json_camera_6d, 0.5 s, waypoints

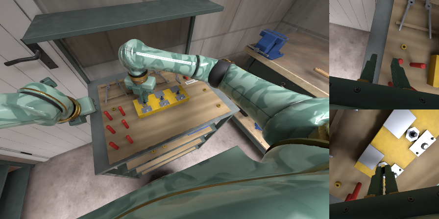R -93 -50 509, 1 55 83, 97 19 -14, 6. L -295 12 427, -20 10 97, 91 -34 23, 30. Base. Camera 483, 0 -56 -83
{"right": {"position": [-0.093, -0.050, 0.509], "rotation": [0.237, -0.809, 0.537, 0.971, 0.195, -0.136], "gripper": 0.006}, "left": {"position": [-0.295, 0.012, 0.427], "rotation": [-0.350, -0.936, 0.022, 0.914, -0.336, 0.226], "gripper": 0.030}, "base": [0.000, 0.000, 0.000]}

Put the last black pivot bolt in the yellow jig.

{"right": {"position": [-0.097, -0.041, 0.518], "rotation": [0.230, -0.809, 0.542, 0.973, 0.194, -0.123], "gripper": 0.000}, "left": {"position": [-0.294, 0.012, 0.427], "rotation": [-0.350, -0.937, 0.022, 0.914, -0.336, 0.226], "gripper": 0.030}, "base": [0.000, 0.000, 0.000]}
